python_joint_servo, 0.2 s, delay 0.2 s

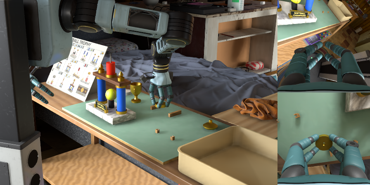R joints 62 74 -89 104 75 -67 -14, 413 -369 94, 1 0 -100, 69 73 0, 23, tips 19 -19 130, 19 20 130, -19 22 131, -19 -20 131. L joints 44 69 -97 126 -59 22 -145, 250 52 127, -7 -87 -50, -85 -21 49, 5, tips 19 11 131, 19 -10 131, -19 -12 131, -19 11 131. Torso joints 778. Base. Camera -1089 -791 654, 90 31 -31, 32 -95 0
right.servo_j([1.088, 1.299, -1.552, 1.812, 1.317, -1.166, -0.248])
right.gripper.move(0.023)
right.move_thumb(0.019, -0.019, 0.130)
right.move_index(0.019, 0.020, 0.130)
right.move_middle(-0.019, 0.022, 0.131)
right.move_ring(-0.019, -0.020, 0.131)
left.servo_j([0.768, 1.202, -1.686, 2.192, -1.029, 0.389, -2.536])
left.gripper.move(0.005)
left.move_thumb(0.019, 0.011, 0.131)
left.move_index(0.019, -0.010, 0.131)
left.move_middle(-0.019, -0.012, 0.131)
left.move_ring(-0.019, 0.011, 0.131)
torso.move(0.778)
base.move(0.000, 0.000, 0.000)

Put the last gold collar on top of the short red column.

right.servo_j([1.250, 1.307, -1.407, 2.008, 1.428, -1.474, -0.084])
right.gripper.move(0.009)
right.move_thumb(0.019, -0.008, 0.126)
right.move_index(0.019, 0.004, 0.124)
right.move_middle(-0.019, 0.002, 0.124)
right.move_ring(-0.019, -0.002, 0.124)
left.move_index(0.019, -0.011, 0.131)
left.move_middle(-0.019, -0.011, 0.131)
